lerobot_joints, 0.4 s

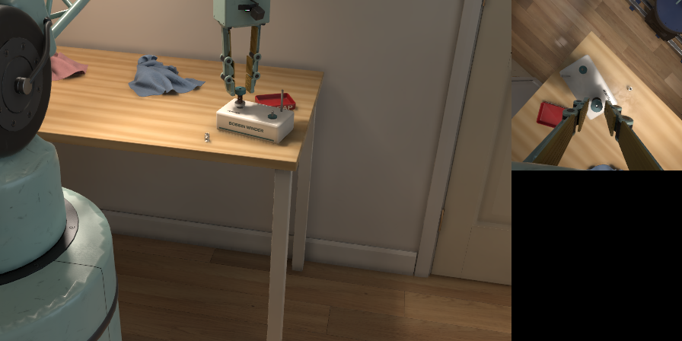R joints 4 71 54 0 54 -39, 1066 -70 121, 0 0 -100, -57 82 0, 41. Torso joints 261. Camera -498 -382 768, 86 15 -49, 18 -98 3
{"j1.pos": 3.9, "j2.pos": 71.2, "j3.pos": 54.4, "j4.pos": -0.1, "j5.pos": 54.4, "j6.pos": -38.7, "grip.pos": 23, "t1.pos": 261.2}

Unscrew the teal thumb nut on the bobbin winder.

{"j1.pos": 3.9, "j2.pos": 71.3, "j3.pos": 54.3, "j4.pos": -0.1, "j5.pos": 54.5, "j6.pos": -1.6, "grip.pos": 23, "t1.pos": 261.2}
